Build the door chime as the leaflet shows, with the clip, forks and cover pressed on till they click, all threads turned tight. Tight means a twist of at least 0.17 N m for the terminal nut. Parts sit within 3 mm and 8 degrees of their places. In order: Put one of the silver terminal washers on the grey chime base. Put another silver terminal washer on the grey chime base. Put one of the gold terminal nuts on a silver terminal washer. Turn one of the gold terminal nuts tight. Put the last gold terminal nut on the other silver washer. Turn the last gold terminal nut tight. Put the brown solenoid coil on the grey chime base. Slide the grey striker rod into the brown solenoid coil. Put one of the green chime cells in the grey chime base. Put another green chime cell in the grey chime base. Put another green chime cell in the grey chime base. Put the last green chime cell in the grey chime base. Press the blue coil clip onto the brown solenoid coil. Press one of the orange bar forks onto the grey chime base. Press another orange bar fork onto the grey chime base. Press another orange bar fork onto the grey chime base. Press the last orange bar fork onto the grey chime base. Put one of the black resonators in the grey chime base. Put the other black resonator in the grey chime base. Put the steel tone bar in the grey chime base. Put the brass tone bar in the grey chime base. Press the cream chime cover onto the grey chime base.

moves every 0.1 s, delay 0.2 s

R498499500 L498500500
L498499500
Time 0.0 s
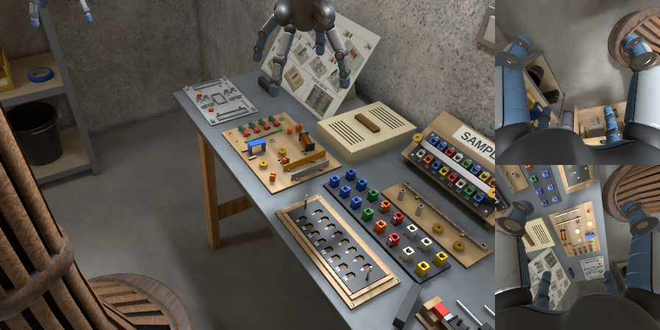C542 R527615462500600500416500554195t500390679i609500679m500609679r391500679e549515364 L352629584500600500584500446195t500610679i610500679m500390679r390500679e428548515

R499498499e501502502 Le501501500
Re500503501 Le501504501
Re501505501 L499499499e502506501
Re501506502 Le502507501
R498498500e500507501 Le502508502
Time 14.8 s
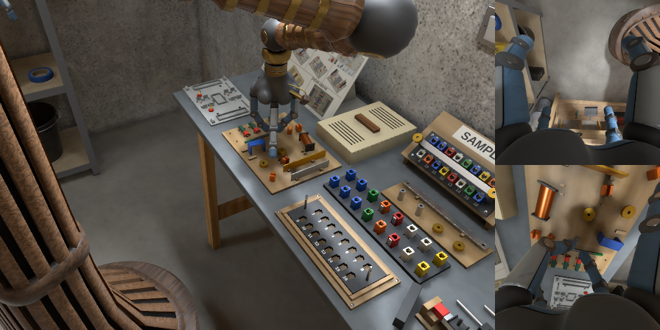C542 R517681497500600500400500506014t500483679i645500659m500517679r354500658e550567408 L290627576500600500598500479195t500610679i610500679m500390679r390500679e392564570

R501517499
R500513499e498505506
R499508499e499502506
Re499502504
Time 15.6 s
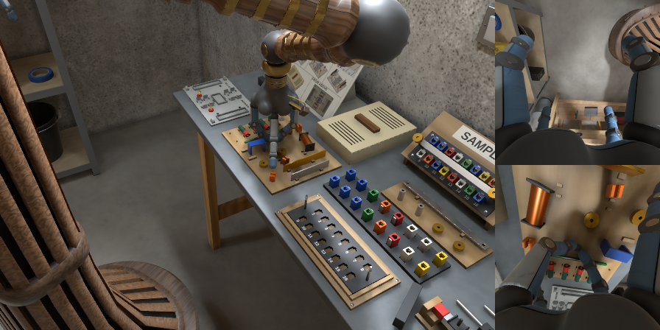C542 R517690497500600500400500506012t500485679i644500659m500516679r354500658e548571409 L290627576500600500598500479195t500610679i610500679m500390679r390500679e392564570

Rt500505500m500495500
Rt500505500m500495500
Rt500502499i501500499m500497498
Rt500504498i499500501m500494497r503500502
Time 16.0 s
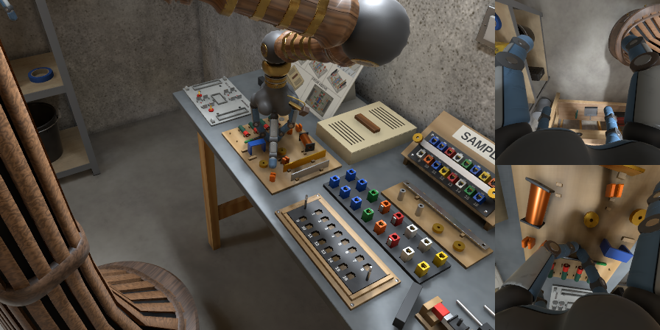C542 R517690497500600500400500506000t500492679i644500659m500510679r354500658e548571409 L290627576500600500598500479195t500610679i610500679m500390679r390500679e392564570

Ri497500502r504500503
R500499499i497500502r504500503
R500497499i498500502
R500491499i494500504r498500498
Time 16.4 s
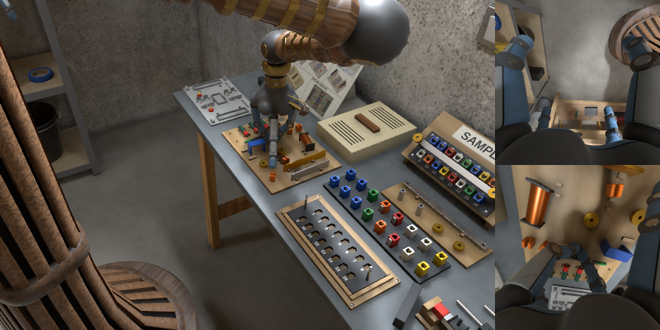C542 R517690497500600500400500506000t500492679i642500661m500509679r360500663e548571409 L290627576500600500598500479195t500610679i610500679m500390679r390500679e392564570

R500485499
R499487499i496500503
R499494499i498500501
Rr495500496
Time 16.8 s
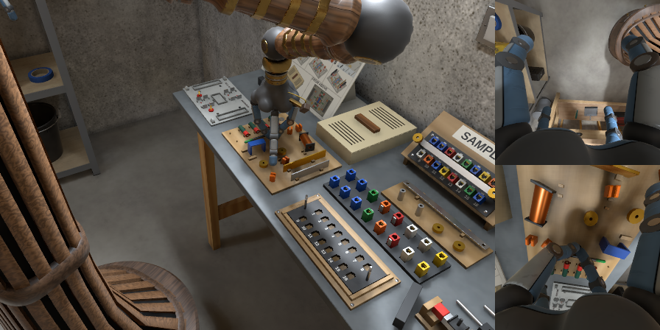C542 R518686497500600500400500506000t500492679i635500666m500509679r366500667e549568408 L290627576500600500598500479195t500610679i610500679m500390679r390500679e392564570

hold
hold
R497493501
R494483504500499500500
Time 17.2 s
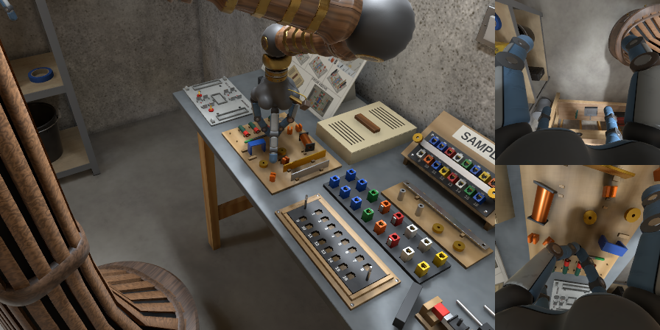C542 R517685496500600500400500506000t500493679i634500667m500509679r365500667e549568408 L290627576500600500598500479195t500610679i610500679m500390679r390500679e392564570

R484481512500498499500
R469486524500497500500
R459492532500496500500
R456496535500496500500e488509550
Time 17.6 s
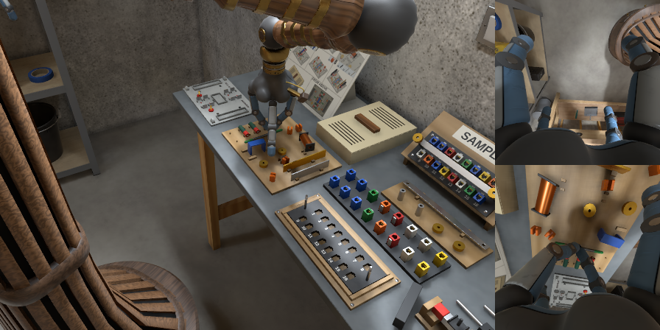C542 R512679501500600500400500504000t500492679i634500667m500509679r365500667e549567415 L290627576500600500598500479195t500610679i610500679m500390679r390500679e392564570

R455499536500496500500e485509552
R455499536500495500500e482510551
R455499534500495500500e479510549
R455499534501495500500e477509547
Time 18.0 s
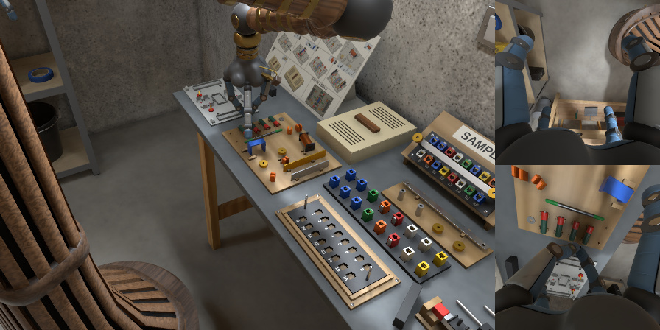C542 R496678515500600500400500498000t500492679i634500667m500509679r365500667e546570431 L290628576500600500598500479195t500610679i610500679m500390679r390500679e392564570

R458502533501496500500e475510544
R461506531501496500500e473511541
R471511523501497500500e477511530
R485515512
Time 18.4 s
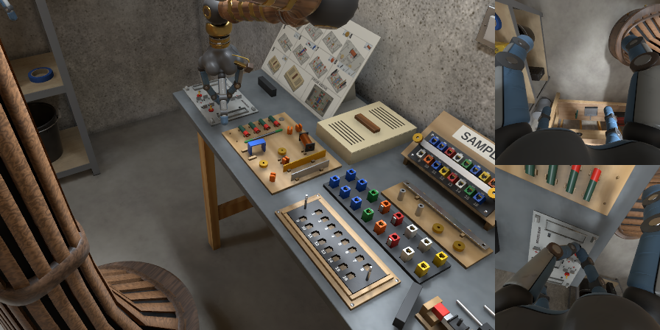C542 R475679533500600499400500490000t500492679i634500667m500509679r365500667e533575457 L289628576500600500598500479195t500610679i610500679m500390679r390500679e392564570

R495512502
R500504498
hold
hold
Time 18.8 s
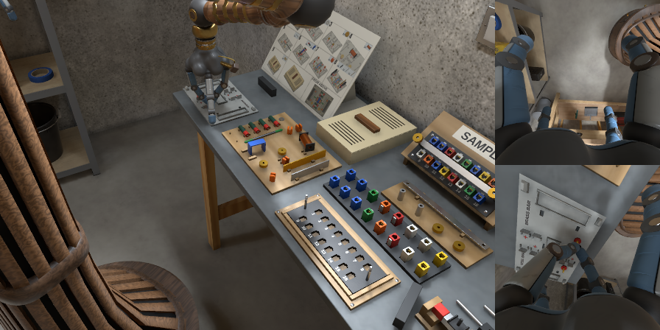C542 R468684538501600499401500488000t500493679i634500667m500509679r365500667e529578461 L289628576500600500598500479195t500610679i610500679m500390679r390500679e392564570

R500500499
R499501499500499500500
R499503499
R499505499
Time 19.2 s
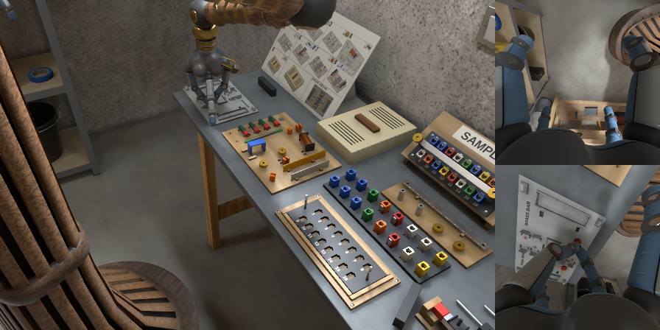C542 R469684538500600500401500488000t500493679i634500667m500509679r365500667e529578461 L289628576500600500598500479195t500610679i610500679m500390679r390500679e392564570

R500505499
R500503499
hold
hold
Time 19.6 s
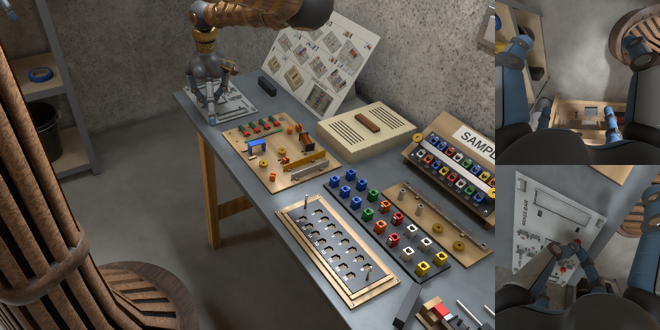C542 R468686538500600500401500488000t500493679i634500667m500509679r365500667e528579461 L289628576500600500598500479195t500610679i610500679m500390679r390500679e392564570

hold
Rt500502499i501500500m500496498r495500496
Rt500498499i506500496m500500499
Rt500493499i509500493m500506499r495500496
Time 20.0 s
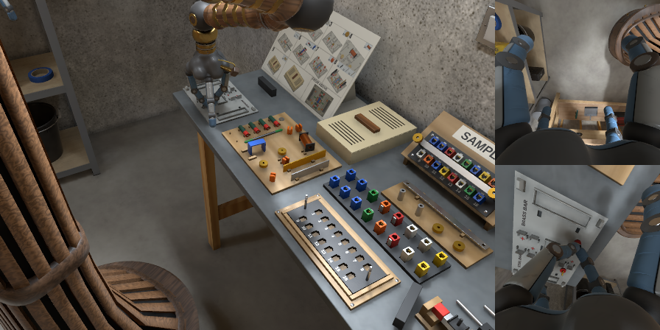C542 R468687538500600500401500488000t500492679i634500667m500509679r365500667e528579461 L289628576500600500598500479195t500610679i610500679m500390679r390500679e392564570

Rt500492500i510500492m500507500r495500496
Rr495500496
Rm500504501r495500496
Rr495500495
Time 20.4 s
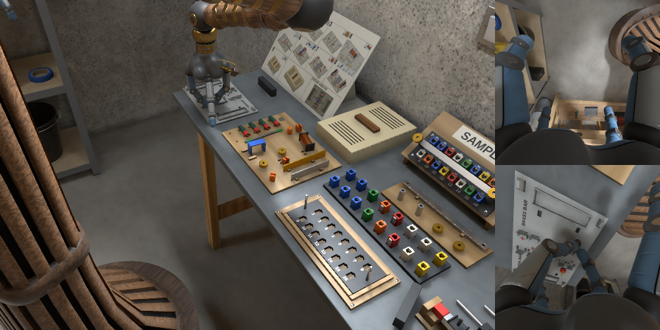C542 R468687538500600500401500488009t500485679i644500659m500514679r360500663e528579461 L289628576500600500598500479195t500610679i610500679m500390679r390500679e392564570

hold
R500496498r496500496
R501489498
R509481497501506500500
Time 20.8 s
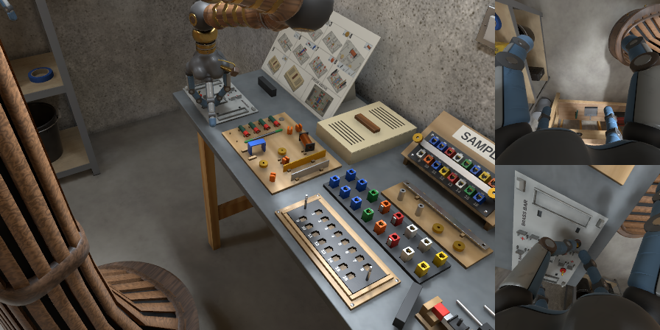C542 R468686538500600500401500488013t500484679i646500658m500516679r359500662e528579461 L289628576500600500598500479195t500610679i610500679m500390679r390500679e392564570

R524476493501515500500
R539479489502527500500m500499500e520494471
R550488487502540500500e520502462
R554496486502547500500e514511461
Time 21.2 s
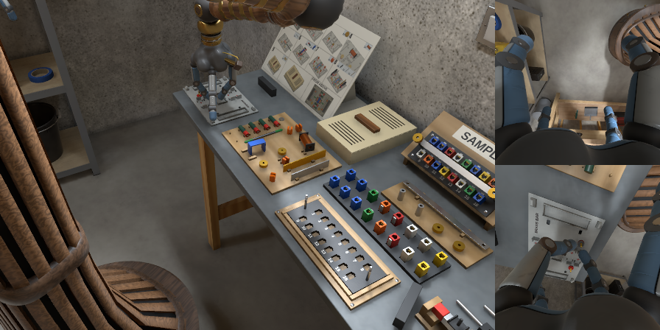C542 R475678537501600501400501504013t500484679i646500658m500516679r358500661e532577457 L289628576500600500598500479195t500610679i610500679m500390679r390500679e392564570

R551499487503549499500r495500496e510514461
R549499488503549498500e505515467
R549500487501549497500r497500497e502515472
R550501488501547497500e500514477
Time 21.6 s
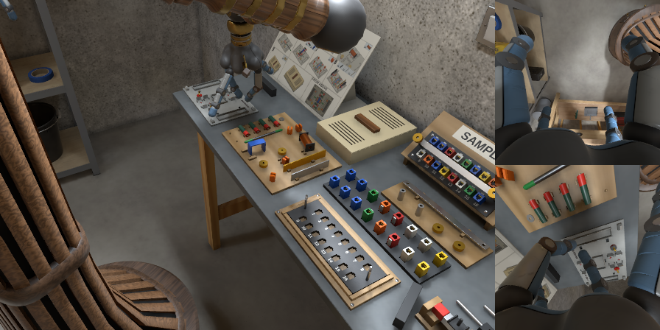C542 R498676531503600504427499569012t500484679i646500658m500516679r356500659e539580439 L290627576500600500598500479195t500610679i610500679m500390679r390500679e392564570

R551503488501545497500e499513481
R543507489500536497500
R527513492500523498500
R512512497500512498500
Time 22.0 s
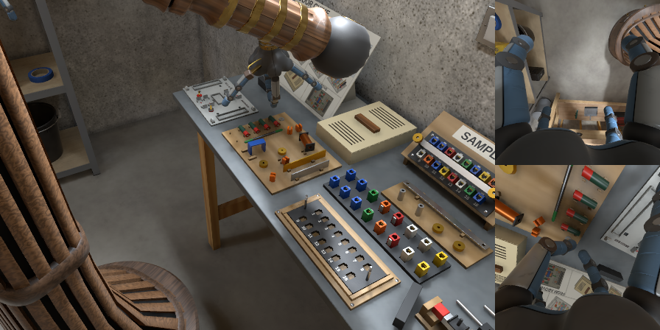C542 R520677525509600501489500599012t500484679i646500658m500516679r354500657e540586426 L289628576500600500598500479195t500610679i610500679m500390679r390500679e392564570

R503506499
hold
R499499499
hold
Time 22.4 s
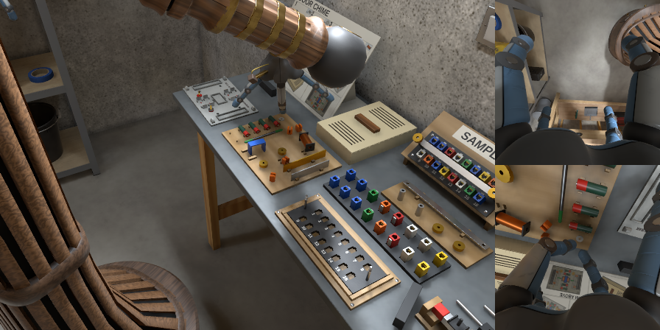C542 R526682524510599499506501600012t500484679i646500658m500516679r354500657e538590424 L290627576500600500598500479195t500610679i610500679m500390679r390500679e392564570

R499502499
R499508499501500501500
R499513499501500502500
R499515499
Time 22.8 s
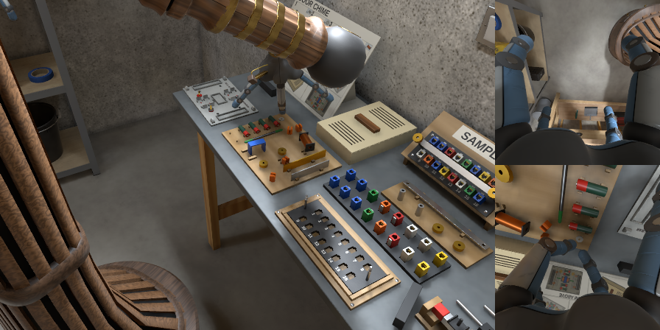C542 R525683524510599499505500600012t500484679i646500658m500516679r354500657e538591424 L290628576500600500598500479195t500610679i610500679m500390679r390500679e392564570

R499514499
R500510500
R500506500
R499502499
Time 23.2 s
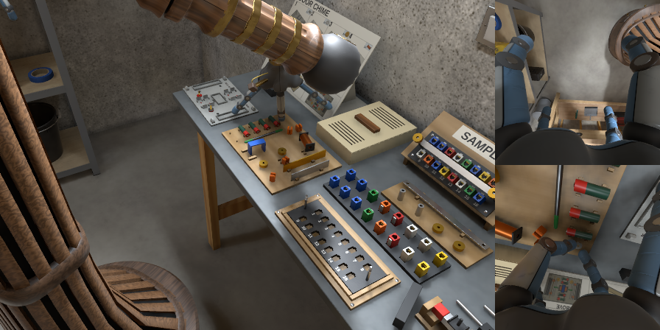C542 R525689524509600500505500600012t500484679i646500658m500516679r354500657e536594424 L290628576500600500598500479195t500610679i610500679m500390679r390500679e392564570

hold
hold
Rt500503500m500497500
Rt500505500m500494500
Rt500505500
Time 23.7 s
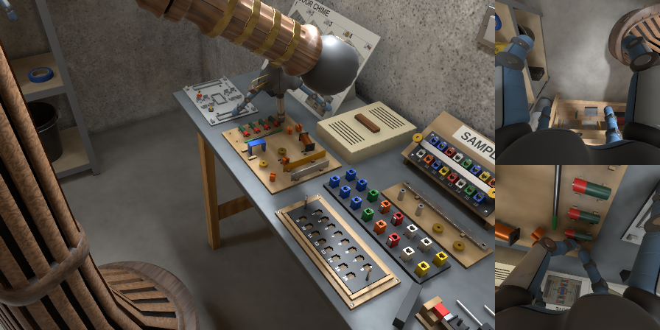C542 R525690524509600500505500600012t500484679i646500658m500515679r354500657e536594424 L289628576500600500598500479195t500610679i610500679m500390679r390500679e392564570

Rt500505500m500494500
Rt500505500m500495500
R500497499t500503499i499500501m500496498r501500501e501496504
R500495498t500504498i495500504m500494497r505500505
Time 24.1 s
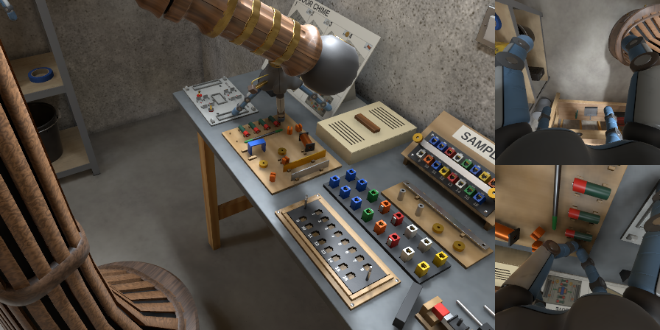C542 R525690524509600500505500600000t500490679i646500658m500510679r354500657e536594424 L289628576500600500598500479195t500610679i610500679m500390679r390500679e392564570

R500489499t500504498i493500506m500494497r507500506
R500485499i493500506
R500489499i494500505
Rr504500503
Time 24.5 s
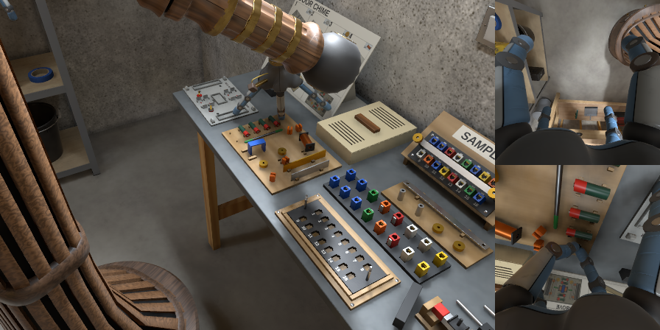C542 R525688524509600500505500600000t500491680i642500661m500508680r358500661e536592424 L290628576500600500598500479195t500610679i610500679m500390679r390500679e392564570

Rr504500503
hold
R499498499r503500502
R496489501500499500500
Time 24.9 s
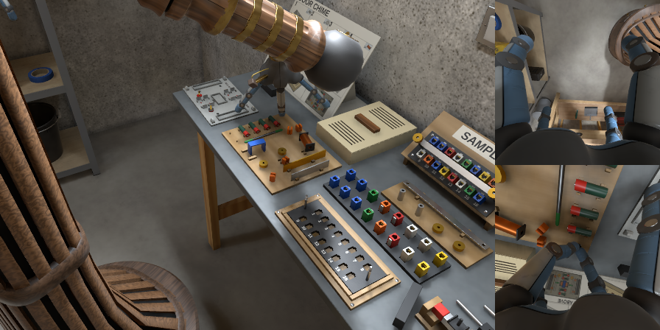C542 R525685524509600500505500600000t500491680i636500666m500508680r363500665e537591424 L289628576500600500598500479195t500610679i610500679m500390679r390500679e392564570

R489481504
R474482512500498500500e498495520
R459488520500497500500e492499531
R451494524499497500500e487502537
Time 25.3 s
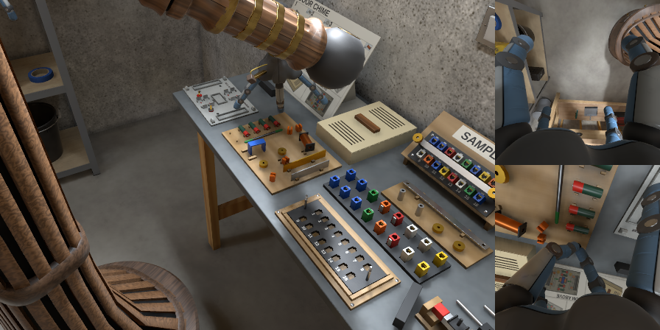C542 R523681525509600500504500600000t500491680i636500666m500508680r366500667e538590425 L290627576500600500598500479195t500610679i610500679m500390679r390500679e392564570

R448498525500497500500e483505540
R448500525500496500500e480505540
R448500525500496501500e478504540
R448499525501496501500e476503540
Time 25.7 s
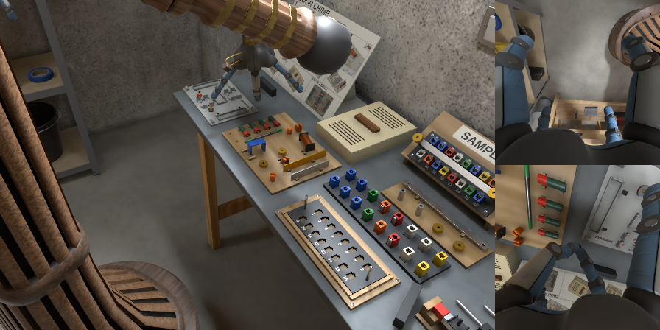C542 R503678536509600500500500600000t500491680i636500666m500508680r366500667e533591439 L289628576500600500598500479195t500610679i610500679m500390679r390500679e392564570

R449499524501496500500e474503539
R449499524501496500500e472502539
R449500524501496500500e470501538
R452503523500496500500e468502535
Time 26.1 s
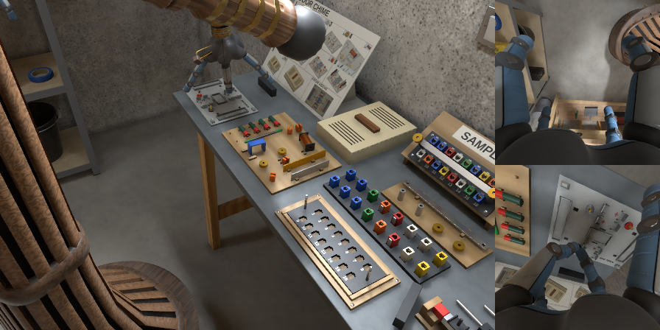C542 R478678550509600500493501600000t500491680i636500666m500508680r366500667e520592461 L289628576500600500598500479195t500610679i610500679m500390679r390500679e392564570

R458507520501497501500e469503530
R473513512501498501500
R489514504
R498509500
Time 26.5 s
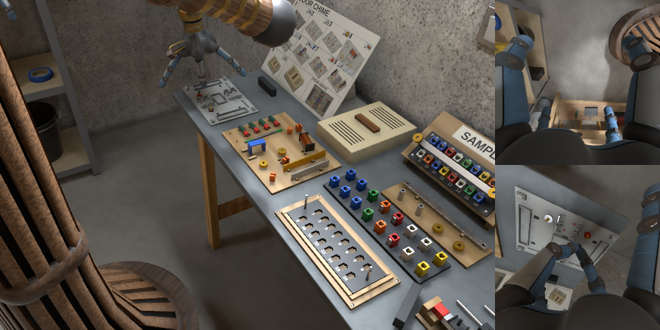C542 R460680559509600500488501599000t500491680i636500666m500508680r366500667e510593472 L289628576500600500598500479195t500610679i610500679m500390679r390500679e392564570

hold
hold
hold
R500501499
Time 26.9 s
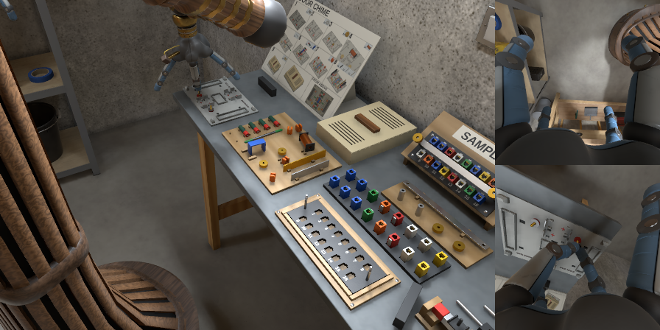C542 R457684561508600501488501599000t500491680i636500666m500508680r366500667e507594474 L289628576500600500598500479195t500610679i610500679m500390679r390500679e392564570

R500503499
R500505498
R501506498
hold
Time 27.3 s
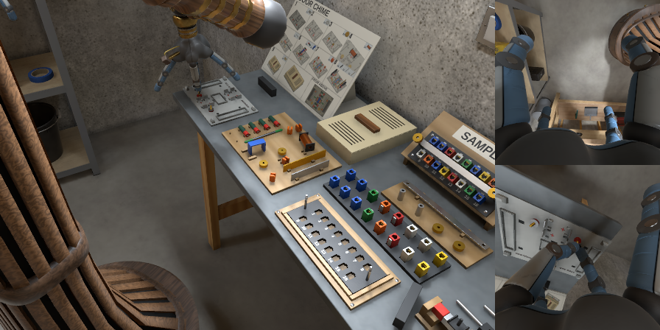C542 R456685561508600501488500599000t500491680i636500666m500508680r366500667e506595474 L289628576500600500598500479195t500610679i610500679m500390679r390500679e392564570

R500500499
hold
hold
hold
